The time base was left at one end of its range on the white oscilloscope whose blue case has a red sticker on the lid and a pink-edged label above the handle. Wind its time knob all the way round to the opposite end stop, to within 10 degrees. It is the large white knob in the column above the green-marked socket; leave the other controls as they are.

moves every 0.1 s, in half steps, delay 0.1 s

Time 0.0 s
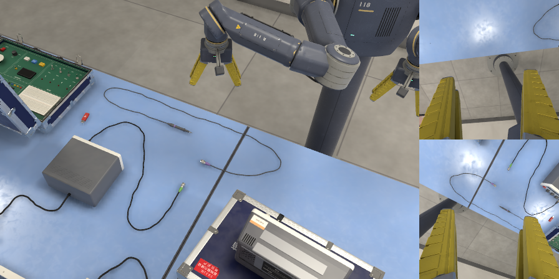C552 R502744500500600500400500502110e582703472 L640746479500600500411500545110e726686478

hold
Re496514498
Re490536495
Re484552494
Re480554494
Re479550497
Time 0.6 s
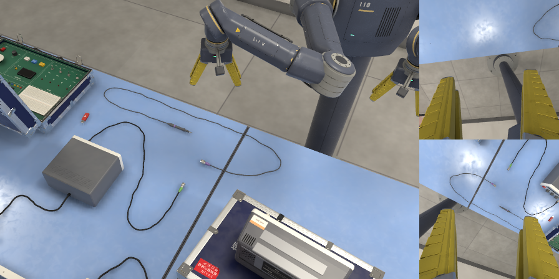C552 R502744500500600500400500502110e580709472 L640746479500600500411500545110e726686478

R500502500e482544498
R513510484493498507500e513538498
R528520463484494515500e554538498
R548532438476490525500e590570503
R559540421470490534500e605616515
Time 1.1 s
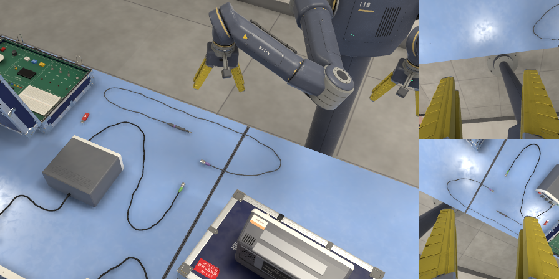C552 R506747495492599493400492499110e582721471 L640746479500600500411500545110e726686478

R562544419466490536500
R559540426469490532500
R552536433472490530500e565644553
R547534436474490526500e555634559
R546530439474490526500e534642571
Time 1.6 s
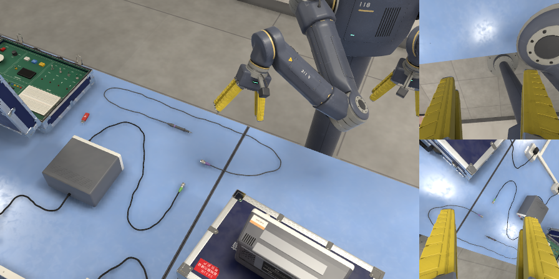C552 R519756477467589469407465497110e605755479 L640746479500600500411500545110e726686478

R545530440474490526500e503658586
R545532440474490526500e484662601
R545532437474490526500e468654612
R547532436473490527500e439648623
R550534434471488529500e412640633
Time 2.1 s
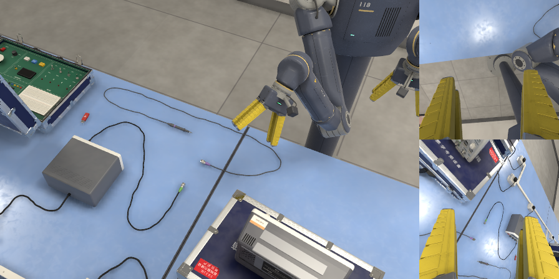C552 R531764461451570449418443499110e607794502 L640746479500600500411500545110e726686478

R552536430469488530500
R558538424469486532500
R564542418465486535500
R568542413462484537500
R571542411460484541500
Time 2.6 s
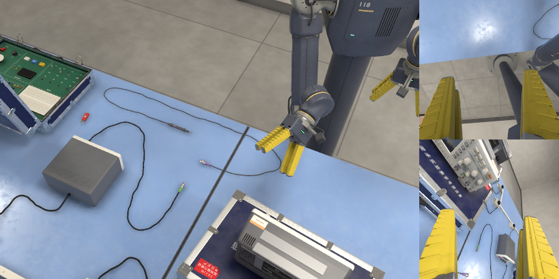C552 R547774440441536428439422511110e589820532 L640746479500600500411500545110e726686478

R567542416463484538500
R558534431469486532500
R537522454479488523500
R518510476489492512500
hold
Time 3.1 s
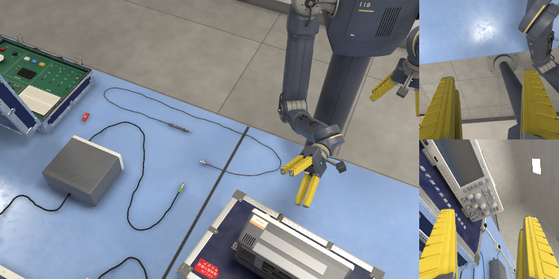C552 R561783424443501418459413526110e581826545 L640746479500600500411500545110e726686478

hold
hold
hold
R497504495512500518460
R496508491526498540460
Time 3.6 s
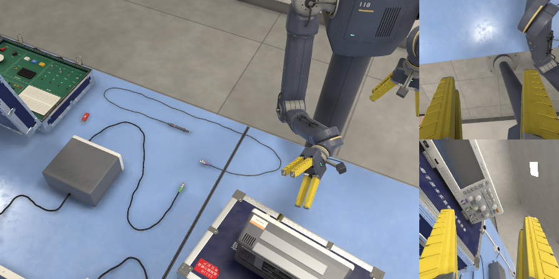C552 R561783423444500417460412526110e580826545 L640746479500600500411500545110e726686478

R494514487540496562460
R493516485549494575500
R487518484553492582500
R486518485556492583460
R485518488559492583460
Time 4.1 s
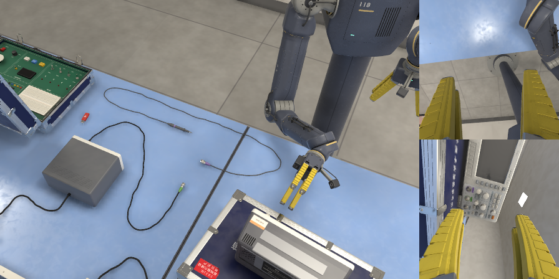C552 R559787420448501415520403487082e568825544 L640746479500600500411500545110e726686478

R485516488561494582460e429476479
R481516489560496581460
R479514490561496579460
R478512493562496581465
R476508492562498581500
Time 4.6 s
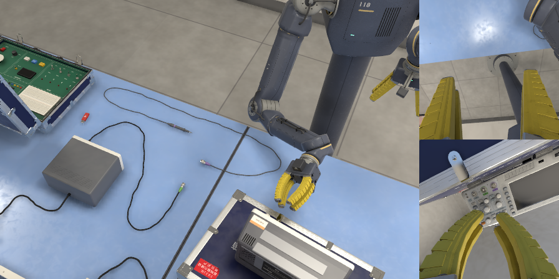C552 R555791417448509415576460449014e551819539 L640746479500600500411500545110e726686478

R476506492562500581500
R478500493561500579500e473470465
R478500493563502578500e477472465
R478498493562504581500
R482496490562504581500
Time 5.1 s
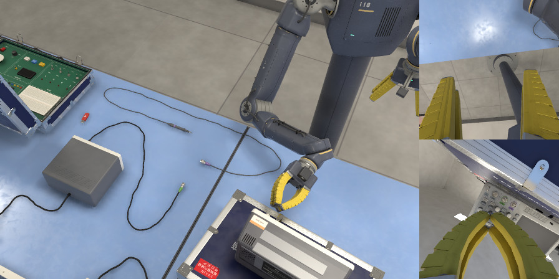C552 R549792415438514423573547450000e542812531 L640746479500600500411500545110e726686478

R482492490561504582500
R482492488561506582500
R484490487559506583500
R489490486556508583500e497484478
R489490486555508581500e494484483
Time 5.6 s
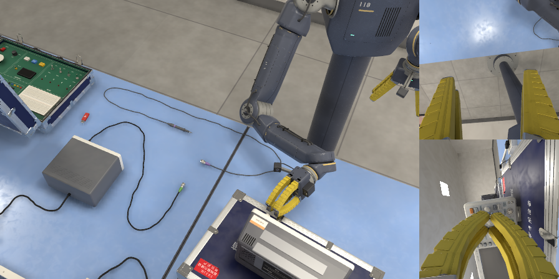C552 R544790412428505431520597486000e542807524 L640746479500600500411500545110e726686478

R494492487547506569500e492488488
R497494488534504552500
R498498494519502529500
hold
hold
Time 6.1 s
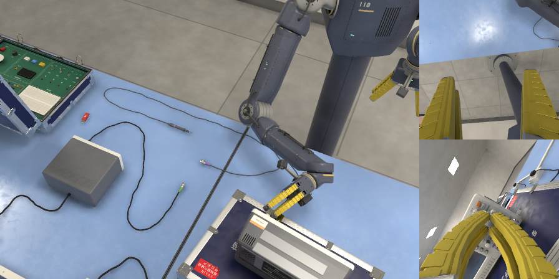C552 R543788409426490434467592522000e541805521 L640746479500600500411500545110e726686478

hold
R493500490
R486500483
R485500481
R490500485
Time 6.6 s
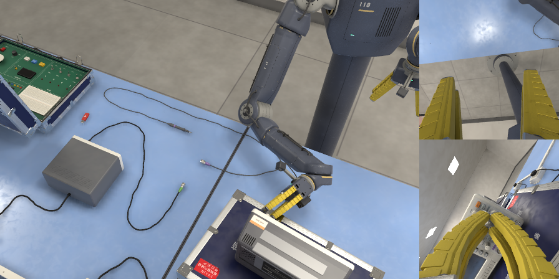C552 R541789407426490434468592522000e540804520 L640746479500600500411500545110e726686478

R492500488
R493502490
R495500492
R496500493499498498500
R496502493493500490500
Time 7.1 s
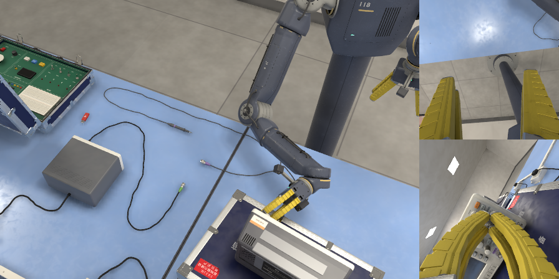C552 R539789405426490433468592522000e540802518 L640746479500600500411500545110e726686478

R495504496487500480500
R495506496478500466500
R495508496472500456500
R497508495467502450500e510500493
R498508497467502450500
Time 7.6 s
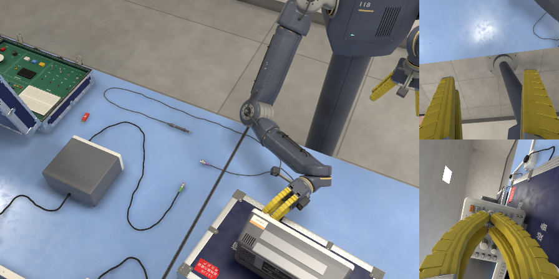C552 R539790405425498434493600505000e541803518 L640746479500600500411500545110e726686478

R497508495466500451500
R497508495466500451500
R498508494466502451500
R501508494467502450500
R501506494466500448500
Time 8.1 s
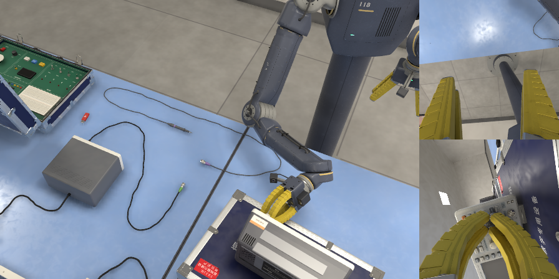C552 R539792404427511433536590476000e543804519 L640746479500600500411500545110e726686478

R500506493467500450500e501502504
R500506493467502450500e501504504
R502504492467502450500e502506506
R503504493466500451500
R502504492466500451500
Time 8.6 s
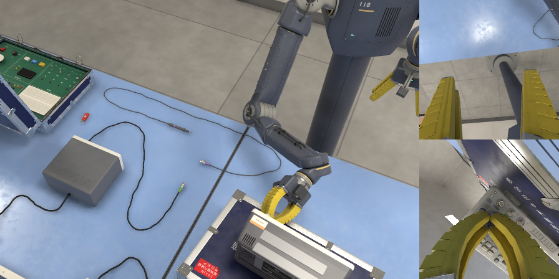C552 R541794404434522428569556454000e544806520 L640746479500600500411500545110e726686478

R502502492467502450500
R503502493467502450500
R505500492467500450500
R505500492467500450500
R503498491467500450500
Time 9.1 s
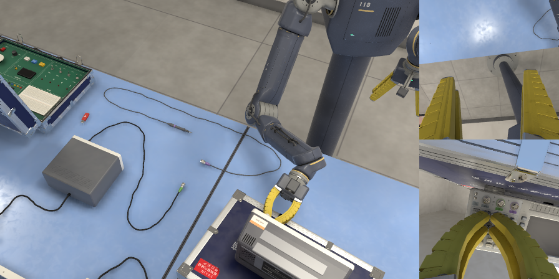C552 R543794402445526421583506445000e547810524 L640746479500600500411500545110e726686478

R502498492467502450500
R502496492466502448500e515514516
R502496492465500449500
R503496493466500451500
R503494493467502450500
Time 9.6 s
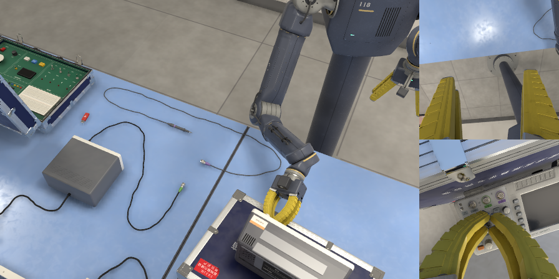C552 R544794401456523413574454451000e551814529 L640746479500600500411500545110e726686478

R503494493467500450500
R501494494467500450500
R501494494467500450500
R500492493467500450500
R498492494467500450500
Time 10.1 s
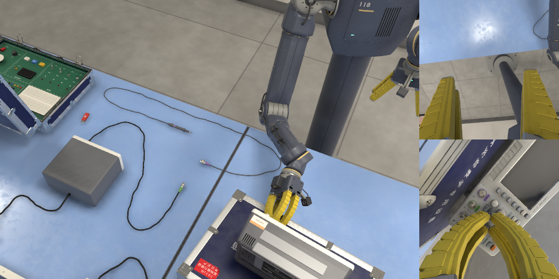C552 R546792400464514408544415470000e560819533 L640746479500600500411500545110e726686478

R499492496467502450500
R498492497467502450500
R498492497467500450500
R496492498466500451500e544504502
R496492498467500450500e530502502
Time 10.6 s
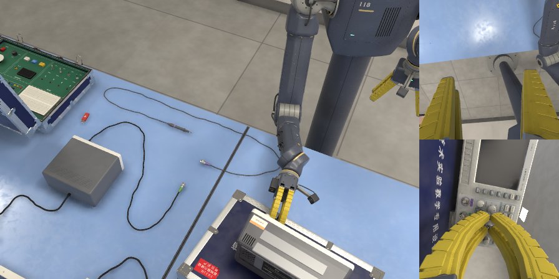C552 R546790400468501405502400498000e574822535 L640746479500600500411500545110e726686478

R494492499467500450500e522500500
R494492499468500451500e527498497
R494494499474500460500e530498495
R496496498480500470500e524496494
R495498496489500483500e513498494
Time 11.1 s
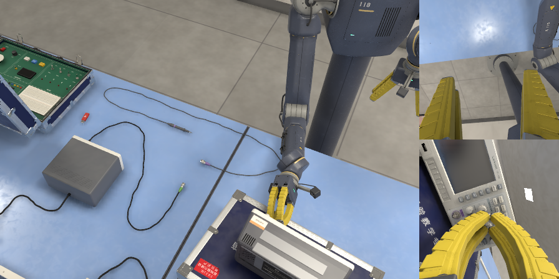C552 R546788400466489407464410524000e583822536 L640746479500600500411500545110e726686478

R495500496496500493500e502498496
Re498498497
hold
R499500498
R504500507
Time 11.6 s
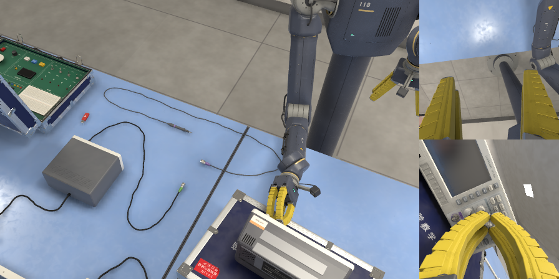C552 R546788400465488407460413527000e585822535 L640746479500600500411500545110e726686478

R511500514
R511500514e493506514
Re473506510
Re461504506
R500500500500500500540e456502505
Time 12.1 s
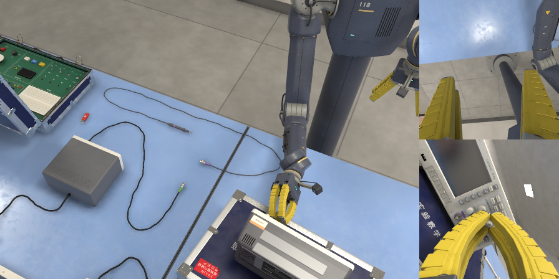C552 R547788402465488407460413527000e583823538 L640746479500600500411500545110e726686478

R509500513500502500540e472506516
R523496535502502499540e502512529
R538492554503506498540e538516540
R544488564505512497540
R544486564507518496540
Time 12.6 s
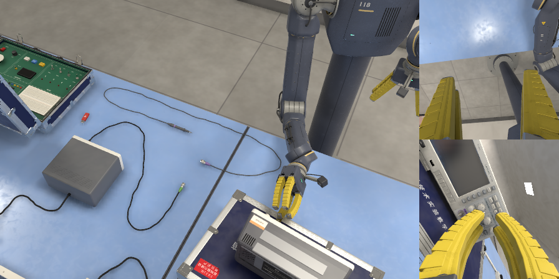C552 R553787411462490408460413527025e581825543 L640746479500600500411500545110e726686478

R542482561508520495540e580502524
R535484551508520495540e553500516
R525486539507518496540e532498508
R518490524505512497537e518498502
hold
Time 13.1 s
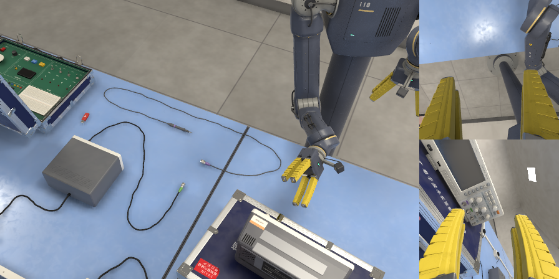C552 R562784424448498415460412527093e596827550 L640746479500600500411500545110e726686478

hold
hold
hold
hold
hold
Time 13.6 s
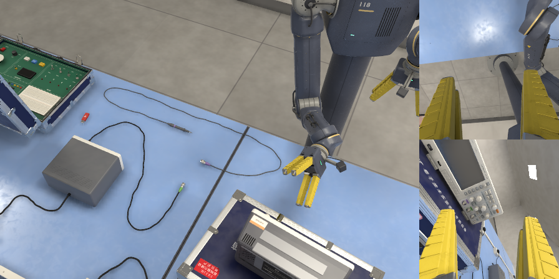C552 R562783424447498415460412527110e597826549 L640746479500600500411500545110e726686478

hold
hold
hold
hold
hold
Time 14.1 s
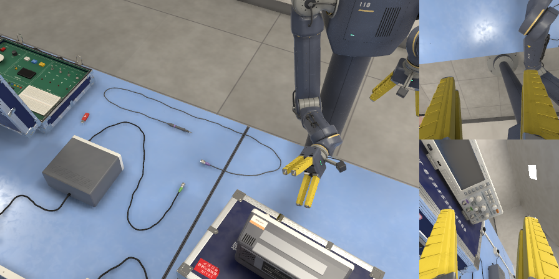C552 R562783424447498415460412527110e597826549 L640746479500600500411500545110e726686478

done
